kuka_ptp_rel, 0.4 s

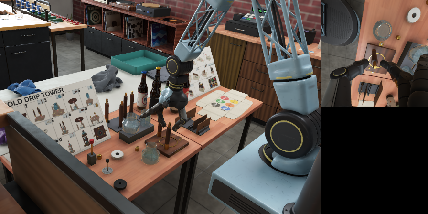R joints 5 24 2 131 -1 24 -18, 547 -30 149, 3 0 -100, 97 26 3, 30, tips 0 -28 175, 30 122 159, 0 26 178, -30 122 159. Torso joints 505. Base. Camera -95 791 772, 58 -67 -46, -72 -69 10

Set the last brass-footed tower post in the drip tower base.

PTP_REL {A1 2.27, A2 -2.19, A3 3.05, A4 -2.33, A5 -2.34, A6 4.82, A7 -8.86}
GRIP(34.2)
SET_thumb({thumb_x 0.0, thumb_y -1.8, thumb_z 0.0})
SET_middle({middle_x 0.0, middle_y 1.6, middle_z 0.0})
